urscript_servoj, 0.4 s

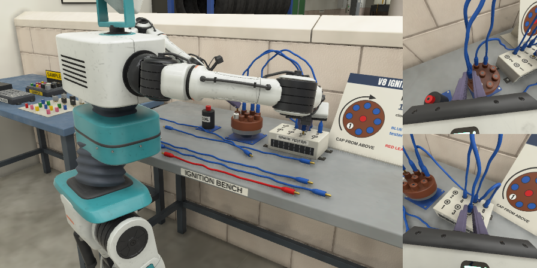R joints 84 60 -97 90 94 -27 -9, 647 -248 106, 63 45 -63, 58 -82 -1, 15. L joints 105 20 -116 108 42 -67 102, 590 42 139, 77 -6 -64, -8 -100 0, 15. Torso joints 392. Base. Camera -406 -948 521, 60 73 -34, 77 -64 -1
servoj([1.4622, 1.0388, -1.6931, 1.5712, 1.6469, -0.4734, -0.1562]) # right
rq_move(226) # right
servoj([1.8261, 0.3499, -2.0251, 1.8882, 0.7314, -1.1637, 1.7878]) # left
rq_move(226) # left
set_torso([0.392])
set_base([0.000, 0.000, 0.0000])

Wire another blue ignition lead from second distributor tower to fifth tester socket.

servoj([1.4130, 1.0037, -1.7225, 1.5175, 1.6758, -0.4067, -0.2074]) # right
rq_move(255) # right
servoj([1.7551, 0.3317, -2.0494, 1.8496, 0.6605, -1.1474, 1.8171]) # left
rq_move(255) # left
set_base([0.000, 0.000, 0.0001])
